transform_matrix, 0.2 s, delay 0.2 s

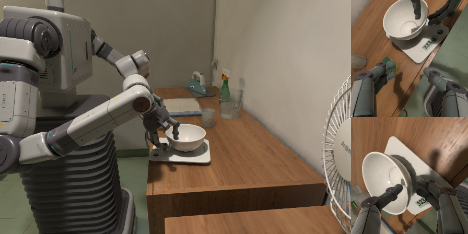R 471 -294 870, 42 23 -88, -76 -43 -48, 27, tips 0 -23 145, 12 21 146, -12 21 146. L 413 -133 908, 47 -31 -83, -82 -49 -28, 58, tips 0 38 146, 12 -37 147, -12 -37 147. Camera 441 -948 1220, 7 93 -37, 100 -8 -2
right matrix: 0.491 -0.762 0.421 0.471 -0.871 -0.432 0.234 -0.294 0.003 -0.482 -0.876 0.870; gripper: 0.027; thumb: 0.000 -0.023 0.145; index: 0.012 0.021 0.146; middle: -0.012 0.021 0.146
left matrix: 0.324 -0.823 0.467 0.413 -0.814 -0.494 -0.305 -0.133 0.482 -0.281 -0.830 0.908; gripper: 0.058; thumb: 0.000 0.038 0.146; index: 0.012 -0.037 0.147; middle: -0.012 -0.037 0.147

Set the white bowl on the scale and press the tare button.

right matrix: 0.595 -0.686 0.419 0.449 -0.798 -0.567 0.205 -0.301 0.097 -0.457 -0.884 0.898; thumb: 0.000 -0.021 0.145; middle: -0.012 0.020 0.146
left matrix: 0.324 -0.823 0.467 0.413 -0.814 -0.494 -0.306 -0.133 0.482 -0.281 -0.830 0.908; gripper: 0.033; thumb: 0.000 0.026 0.145; index: 0.012 -0.026 0.146; middle: -0.012 -0.026 0.146
